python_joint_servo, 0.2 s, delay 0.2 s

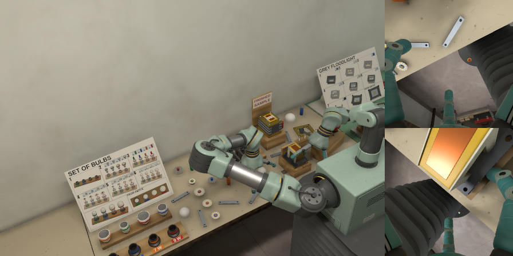R joints 68 51 -77 126 -117 78 -40, 389 -105 90, 0 50 -87, -1 -87 -50, 142, tips 0 -112 126, 61 35 147, -61 35 147. L joints 117 43 -122 128 -105 81 -36, 389 200 149, 0 0 -100, 0 -100 0, 142, tips 0 112 126, 61 -35 147, -62 -36 147. Torso joints 347. Base. Camera -520 794 1344, 72 -28 -63, -44 -89 -12
right.servo_j([1.182, 0.885, -1.341, 2.205, -2.045, 1.358, -0.694])
right.gripper.move(0.142)
right.move_thumb(0.000, -0.112, 0.126)
right.move_index(0.061, 0.035, 0.147)
right.move_middle(-0.061, 0.035, 0.147)
left.servo_j([2.036, 0.755, -2.121, 2.232, -1.836, 1.418, -0.623])
left.gripper.move(0.142)
left.move_thumb(0.000, 0.112, 0.126)
left.move_index(0.061, -0.035, 0.147)
left.move_middle(-0.062, -0.036, 0.147)
torso.move(0.347)
base.move(0.000, 0.000, 0.000)

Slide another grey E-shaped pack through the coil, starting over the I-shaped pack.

right.servo_j([1.179, 0.905, -1.339, 2.205, -2.033, 1.354, -0.715])
right.move_index(0.063, 0.034, 0.147)
left.move_middle(-0.062, -0.035, 0.147)
